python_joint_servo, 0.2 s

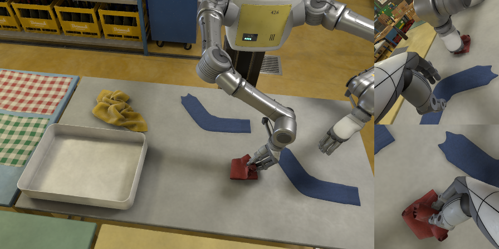R joints 90 24 -98 77 91 -73 -34, 686 -70 57, 20 -70 -69, -18 66 -73, 3, tips 16 36 136, 25 55 136, 8 57 136, -11 53 132. L joints 69 67 -67 109 88 -50 3, 666 205 175, -1 -1 -100, -59 81 0, 44, tips 14 -21 134, 25 -81 135, 7 -81 135, -11 -81 131. Torso joints 719. Base. Camera 1276 -343 1065, -62 1 -79, 0 100 1
right.servo_j([1.565, 0.413, -1.717, 1.347, 1.592, -1.276, -0.597])
right.gripper.move(0.003)
right.move_thumb(0.016, 0.036, 0.136)
right.move_index(0.025, 0.055, 0.136)
right.move_middle(0.008, 0.057, 0.136)
right.move_ring(-0.011, 0.053, 0.132)
left.servo_j([1.204, 1.167, -1.162, 1.902, 1.529, -0.864, 0.047])
left.gripper.move(0.044)
left.move_thumb(0.014, -0.021, 0.134)
left.move_index(0.025, -0.081, 0.135)
left.move_middle(0.007, -0.081, 0.135)
left.move_ring(-0.011, -0.081, 0.131)
torso.move(0.719)
base.move(0.000, 0.000, 0.000)

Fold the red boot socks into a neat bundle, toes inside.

right.servo_j([1.569, 0.345, -1.754, 1.309, 1.568, -1.286, -0.591])
right.gripper.move(0.000)
right.move_thumb(0.022, 0.077, 0.116)
right.move_index(0.020, 0.033, 0.125)
right.move_middle(0.005, 0.044, 0.130)
right.move_ring(-0.011, 0.052, 0.132)
left.servo_j([1.209, 1.167, -1.160, 1.903, 1.533, -0.868, 0.049])
left.gripper.move(0.045)
left.move_thumb(0.013, -0.021, 0.134)
torso.move(0.716)
